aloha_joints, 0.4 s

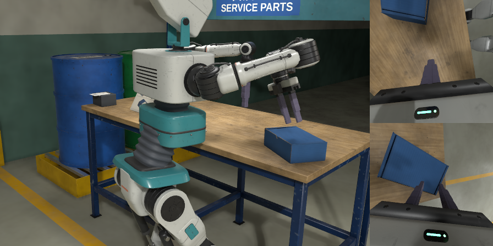R joints 113 34 -109 104 91 -94 67, 482 -221 158, 16 -32 -93, -5 -95 32, 50. L joints 98 23 -87 85 97 -97 -28, 493 86 163, 0 0 -100, -100 1 0, 0. Torso joints 321. Base. Camera -682 -1227 542, 52 81 -26, 84 -54 1
[1.702, 0.396, -1.515, 1.487, 1.685, -1.688, -0.481, 0.00, 1.970, 0.592, -1.899, 1.812, 1.584, -1.640, 1.173, 0.39, 0.321, 0.000, 0.000, 0.000]

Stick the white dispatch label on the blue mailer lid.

[1.702, 0.395, -1.515, 1.486, 1.686, -1.688, -0.481, 0.00, 1.969, 0.591, -1.899, 1.811, 1.583, -1.639, 1.173, 0.39, 0.321, 0.000, 0.000, 0.209]
